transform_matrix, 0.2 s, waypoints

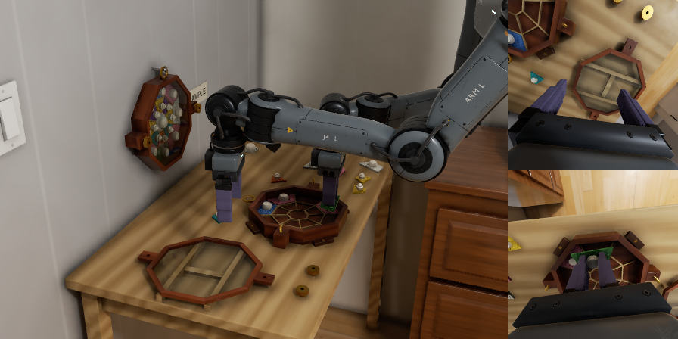R 356 -88 71, -1 0 -100, 13 99 0, 21. L 556 109 138, 0 0 -100, 0 100 0, 94. Base. Camera 341 1192 719, 14 -90 -42, -99 -15 0
right matrix: -0.991 0.134 -0.007 0.356 0.134 0.991 -0.001 -0.088 0.007 -0.002 -1.000 0.071; gripper: 0.021
left matrix: -1.000 0.000 0.000 0.556 0.000 1.000 0.001 0.109 0.000 0.001 -1.000 0.138; gripper: 0.094
base: 0.000 0.000 0.000

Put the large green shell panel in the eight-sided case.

right matrix: -0.977 0.211 0.000 0.355 0.211 0.977 0.003 -0.080 0.000 0.004 -1.000 0.059; gripper: 0.000
left matrix: -1.000 0.000 0.000 0.556 0.000 1.000 0.000 0.109 0.000 0.000 -1.000 0.138
